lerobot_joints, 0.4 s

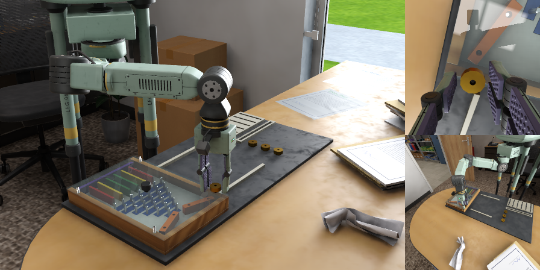R joints 20 106 -92 86 -73 90 101, 743 228 77, 0 0 -100, -58 -82 0, 36. Torso joints 530. Base. Camera 1732 -3 668, -89 18 -42, 21 98 -1
{"j1.pos": 20.1, "j2.pos": 106.5, "j3.pos": -91.5, "j4.pos": 85.8, "j5.pos": -73.4, "j6.pos": 89.6, "j7.pos": 100.8, "grip.pos": 30, "t1.pos": 530.0, "forward.pos": 0.0, "left.pos": 0.0, "turn_left.pos": 0.0}

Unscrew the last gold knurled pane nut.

{"j1.pos": 20.1, "j2.pos": 106.5, "j3.pos": -91.5, "j4.pos": 85.8, "j5.pos": -73.4, "j6.pos": 89.6, "j7.pos": 101.0, "grip.pos": 17, "t1.pos": 530.0, "forward.pos": 0.1, "left.pos": 0.0, "turn_left.pos": 0.0}
